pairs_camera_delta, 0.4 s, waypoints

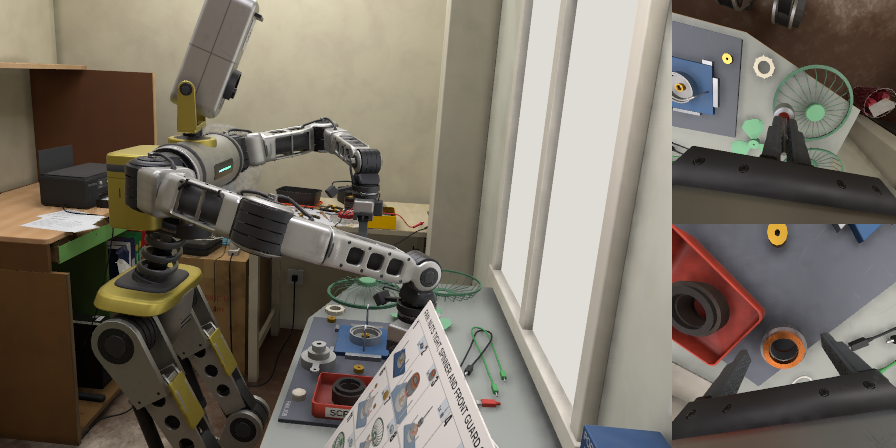R 134 283 1076, -5 97 24, 59 -17 79, 98. L 66 50 1492, -5 97 25, 11 -24 97, 8. Base. Camera 579, 4 -97 -25

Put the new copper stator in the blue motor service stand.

R: position x=-1 y=+7 z=+2 rotation rx=+0.0 ry=+0.1 rz=-0.1 | L: position x=+0 y=-1 z=+0 grip=-8 | base forward=+0 left=+0 turn_left=+0.0
